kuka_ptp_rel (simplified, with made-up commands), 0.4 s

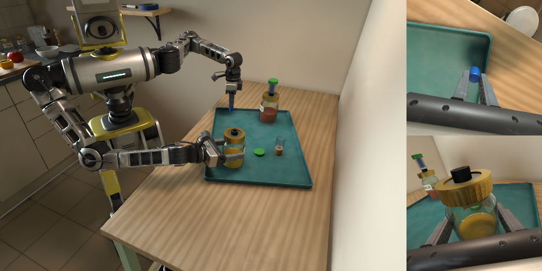R joints 36 -14 -56 67 -102 32 -56, 408 311 70, 10 98 -17, 99 -11 0, 78. L joints 91 144 -99 130 -96 84 -144, 96 503 58, 0 0 -100, -76 65 0, 20. Torso joints 391. Base. Camera 972 -100 616, -73 37 -58, 47 88 -2

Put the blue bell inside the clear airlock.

R: PTP_REL {A1 -0.03, A2 -0.03, A3 0.03, A4 -0.12, A5 0.12, A6 0.00, A7 -0.20}
R: GRIP(68.6)
L: PTP_REL {A1 0.31, A2 -10.66, A3 5.48, A4 -1.89, A5 3.66, A6 4.45, A7 7.13}
L: GRIP(12.1)
